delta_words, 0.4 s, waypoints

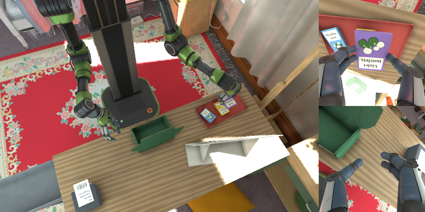R -220 1192 385, 39 73 -56, -44 -39 -81, 40, tips 0 -29 146, 12 28 147, -12 28 147. L 424 1235 625, 4 100 -6, 89 0 46, 64, tips 0 41 145, 12 -41 146, -12 -41 147. Base. Camera 2198, 1 91 42, 100 -1 0

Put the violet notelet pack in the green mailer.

R left 1 tipaway 0 open 1t500501500i500500500m500500500 L left 161 up 12 near 67 tipnear 3 cw 2 tipright 1 close 14t500487498i500512499m500512499 B500500500
